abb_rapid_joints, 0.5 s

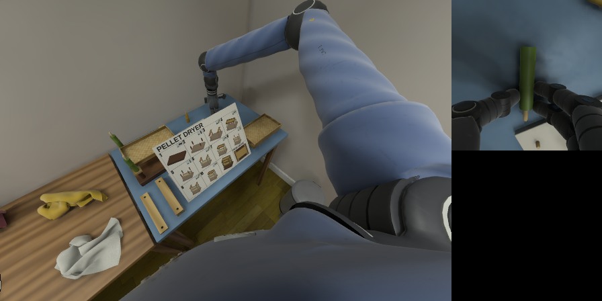R joints 100 26 -124 78 -63 14 -32, 904 -216 802, 0 0 -100, -100 9 0, 18, tips 0 -21 176, 15 19 178, -15 20 178. Torso joints 673. Base. Camera 128 -30 1480, 57 -20 -80, -33 -94 0
MoveAbsJ [99.5,25.6,-123.9,77.7,-62.5,14.3,-31.9], vmax, fine, tool0;
g_MoveTo 17.9;
Set_thumb [0.0,-21.1,176.2];
Set_index [15.2,18.9,178.1];
Set_middle [-15.2,19.6,177.8];
Set_torso [673.1];
Set_base [0.0,0.0,0.0];

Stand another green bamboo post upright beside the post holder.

MoveAbsJ [101.8,26.7,-123.1,79.0,-63.2,16.7,-32.5], vmax, fine, tool0;
g_MoveTo 2.1;
Set_thumb [0.0,-12.2,172.6];
Set_index [15.2,11.5,175.3];
Set_middle [-15.2,12.6,175.5];
